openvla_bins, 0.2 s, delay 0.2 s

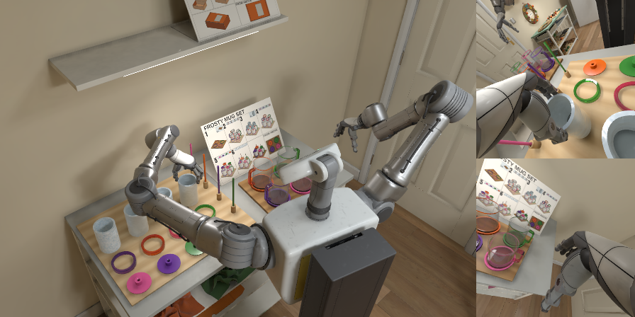R 462 -71 1720, -1 77 64, -42 -58 69, 104, tips 9 -10 133, 25 112 135, 7 113 135, -11 113 131. L -220 91 1724, -1 76 64, -100 -1 -1, 75, tips 11 -5 134, 26 -96 136, 7 -97 136, -11 -44 63. Base. Camera 1320, 1 -76 -64

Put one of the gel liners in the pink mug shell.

128 128 128 128 128 128 255 128 128 128 128 128 128 128 128 128 128 128 128 138 100 107 128 126 127 148 128 128 128 128 128 128 128 128 128 128 127 128 128 128 128
